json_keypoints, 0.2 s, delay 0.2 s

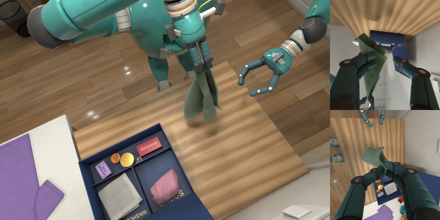R 458 -70 423, 33 17 -93, 94 0 34, 0, tips 0 -9 147, 12 6 147, -12 7 148. L 485 104 234, 21 -84 -50, 97 24 1, 36, tips 0 27 146, 12 -26 146, -12 -26 147. Base. Camera 719 -216 852, -39 5 -92, 34 94 -9
{"right": {"points": [417.9, -90.7, 534.7, 448.1, -70.1, 420.0, 466.9, -70.0, 426.7], "thumb": [0.0, -9.2, 146.7], "index": [11.5, 6.4, 147.2], "middle": [-11.5, 6.5, 148.2]}, "left": {"points": [459.3, 205.3, 293.4, 512.2, 111.1, 234.1, 457.5, 97.6, 233.5], "thumb": [0.0, 27.3, 145.6], "index": [11.5, -26.2, 146.5], "middle": [-11.5, -26.0, 146.6]}, "base": [0.0, 0.0, 0.000]}

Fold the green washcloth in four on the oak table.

{"right": {"points": [417.9, -90.8, 534.6, 448.1, -70.2, 419.9, 466.9, -70.1, 426.6], "thumb": [0.0, 5.2, 140.3], "index": [11.5, -2.7, 143.5], "middle": [-11.5, -6.0, 142.9]}, "left": {"thumb": [0.0, 27.1, 145.6], "index": [11.5, -27.0, 146.3], "middle": [-11.5, -25.9, 146.7]}}
